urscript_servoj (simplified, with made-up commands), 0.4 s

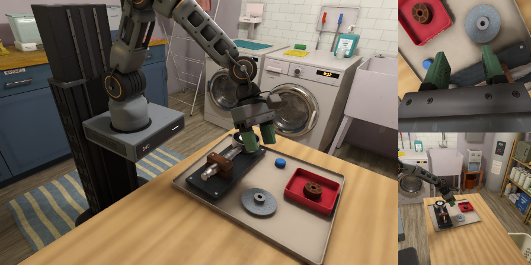R joints -3 19 108 -35 28 -123, 577 -21 139, 48 -24 -84, -44 -90 0, 51. Torso joints 427. Base. Camera 709 -529 468, -46 73 -52, 84 54 2
servoj([-0.0555, 0.3384, 1.8877, -0.6034, 0.4810, -2.1447])
rq_move(117)
set_torso([0.427])
set_base([0.000, 0.000, 0.0000])

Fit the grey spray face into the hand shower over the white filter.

servoj([0.0613, 0.5278, 1.6966, -0.6221, 0.4914, -2.1167])
set_base([0.000, 0.000, 0.0001])
